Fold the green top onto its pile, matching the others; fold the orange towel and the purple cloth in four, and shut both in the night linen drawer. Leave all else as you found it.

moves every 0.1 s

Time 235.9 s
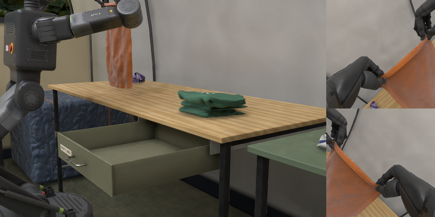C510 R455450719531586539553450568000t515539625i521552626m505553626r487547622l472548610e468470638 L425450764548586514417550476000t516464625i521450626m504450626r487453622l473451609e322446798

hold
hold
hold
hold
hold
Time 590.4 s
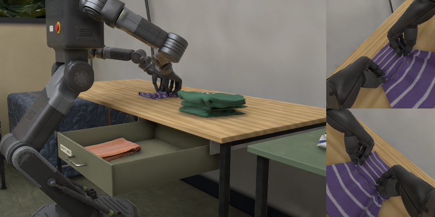C510 R509566726490599512567497574002t516540625i521553626m505559624r488551622l473551609e511505624 L497565752504599484400503492001t516461626i521447626m504443625r488453622l473451609e397508783

Rt506544473i497473486m500489495r501495497 L498504502t505459477i497524488m501512495
Rr500496498l500499500 L498504502t506456473i498528486m501513494
Rt506544473i497472486
L498505501
R501505497 Lt505456473
Rt506544473m501490496r501497499
hold
hold
Rl500499500
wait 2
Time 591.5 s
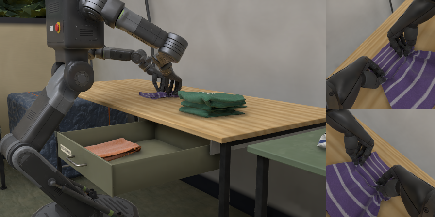C510 R509566726490599513567497574000t516541625i521553627m505557624r488547620l473550609e511505624 L497566752504599484400503492000t517460625i522446627m506445625r488453622l473451609e397508783

L498506501
hold
L497505501
hold
L498505501
hold
hold
R501504497
hold
hold
R501505498
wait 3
R501500497 L498501501500500502500
R501496497 L497496501
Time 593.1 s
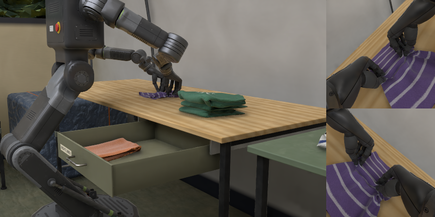C510 R509566726490599513567497574000t516541625i521553627m505557624r488547620l473550609e511505624 L497566752504599484400503492000t517460625i522446627m506445625r488453622l473451609e397508783

R501493497499500500500 L498493502
R501490497t506544473 L499489502
R501489498m500489495 L499488501
R501489498 L498488501i496530485m499511495
R501488498499499500500i497471485 L498488501500500501500
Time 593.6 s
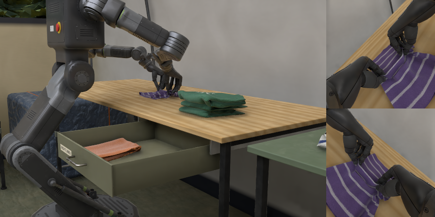C510 R509561726489599512567498574000t516541625i521554627m505557624r489545619l473550609e512503624 L496561752502599484400501492000t517459624i522445627m505447624r488453622l473451609e397506784

R501488497 L499488501
R501489497 L499488502t505457473
R501490498 L499489502i496531485
R501492498 L499492502
Lt504459474
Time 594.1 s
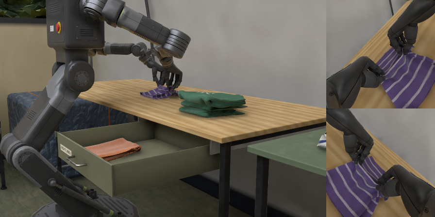C510 R510556726489599511566499575000t516541625i522554627m505557624r489545619l473550609e513501624 L496556752502599484400501492000t518457624i522444627m504448624r488453622l473451609e397504785

hold
Lm501510495
hold
hold
R501491498500499499500 L498490501
R502482498500498499500 L499481500
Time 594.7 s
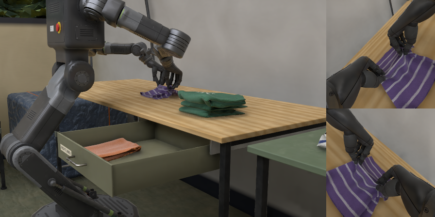C510 R509555726489599511566499575000t516541625i522554627m505557624r489545619l473550609e514500623 L496555752502599484400500492000t518457624i522444627m504448624r488453622l473451609e397504785

R502476498500497500500e507484498 L500475499501499499500
R502476498500497500500 L499475498
R502476498 L499476498501498500500
R501477498500498499500 L500476498
R502478496499497500500 L501477496
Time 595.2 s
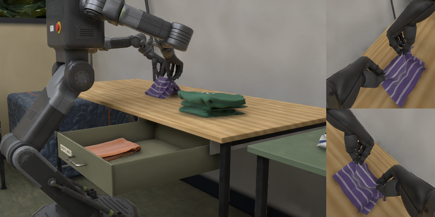C510 R510544725489599511562498578000t516541625i522554627m505557624r489545619l473550609e516494623 L496544751503599485400501490000t518457624i522444627m504448624r488453622l473451609e398500787

R504478494 L502478493500499499500
R506478492500498500500 L503479492500498499500
R505480492500498500500 L503480492500498500500
R505480492500498500500 L503479492500498500500
R505480492500498500500 L503480492500498500500e511491501
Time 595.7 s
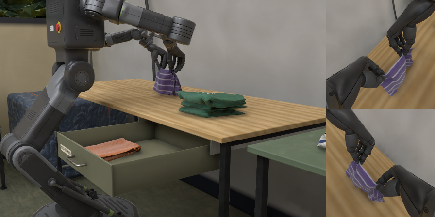C510 R513534722489599510559498580000t516541625i522554627m505557624r489545619l473550609e518488619 L498533747504599485401502488000t518457624i522444627m504448624r488453622l473451609e402498787

R505479492500498500500e504485492 L503480492500498500500
R505479493500498500500 L503479492500498500500
R505479493500498500500 L503479492500498500500
R504481493500498500500 L502481492500498500500
R502488495 L501487495
